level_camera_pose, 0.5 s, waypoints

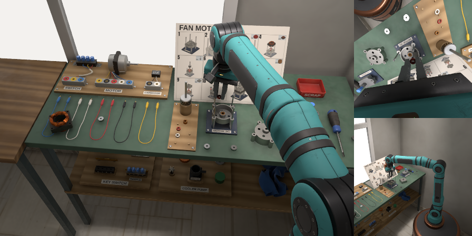R 136 723 749, 0 100 -1, -94 0 35, 14. Camera 882, -1 75 67, 100 1 0
R534681437500600499406500535014

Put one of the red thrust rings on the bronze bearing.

R540701440500600500403500524000
